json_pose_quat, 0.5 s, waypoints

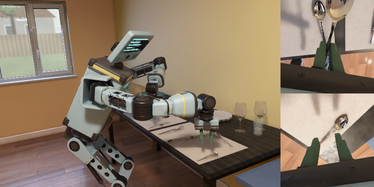R 630 -352 80, 1 1 -100, 100 -4 1, 32. L 336 60 80, 0 -1 -100, 23 -97 1, 8. Base. Camera 472 -1424 566, -14 97 -21, 99 13 -7
{"right": {"position": [0.630, -0.352, 0.080], "rotation": [0.001, 0.722, 0.691, 0.008], "gripper": 0.032}, "left": {"position": [0.336, 0.060, 0.080], "rotation": [0.004, 0.993, 0.115, 0.001], "gripper": 0.008}, "base": [0.000, 0.000, 0.000]}

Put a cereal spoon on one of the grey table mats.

{"right": {"position": [0.630, -0.352, 0.079], "rotation": [0.001, 0.723, 0.691, 0.007]}, "left": {"position": [0.337, 0.060, 0.080], "gripper": 0.000}, "base": [0.025, -0.038, 0.254]}
